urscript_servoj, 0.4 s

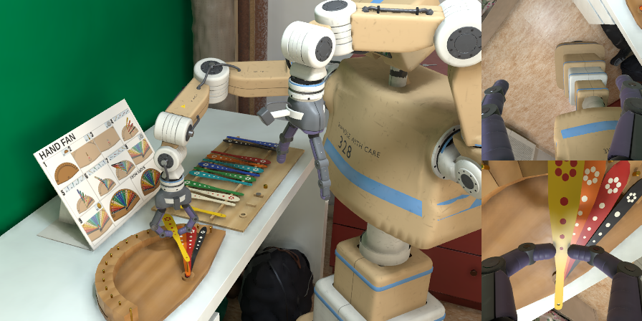R joints 97 25 -112 73 -72 9 -35, 468 -269 795, 0 0 -100, -100 9 0, 12, tips 0 -15 130, 0 14 131. L joints 165 0 -144 84 -51 77 -106, 373 168 1168, 0 0 -100, 0 -100 0, 126, tips 0 75 146, 0 -74 147. Torso joints 435. Base. Camera 887 960 1678, -39 -80 -46, -90 44 0
servoj([1.6871, 0.4320, -1.9544, 1.2815, -1.2497, 0.1597, -0.6161]) # right
rq_move(231) # right
set_thumb([0.000, -0.015, 0.130]) # right
set_index([0.000, 0.014, 0.131]) # right
servoj([2.8819, -0.0034, -2.5212, 1.4621, -0.8867, 1.3496, -1.8463]) # left
rq_move(0) # left
set_thumb([0.000, 0.075, 0.146]) # left
set_index([0.000, -0.074, 0.147]) # left
set_torso([0.435])
set_base([0.000, 0.000, 0.0000])

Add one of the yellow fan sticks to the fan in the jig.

servoj([1.6724, 0.4326, -1.9582, 1.2765, -1.2375, 0.1528, -0.6198]) # right
rq_move(255) # right
set_thumb([0.000, -0.011, 0.128]) # right
set_index([0.000, 0.009, 0.128]) # right
set_base([0.000, 0.000, -0.0001])
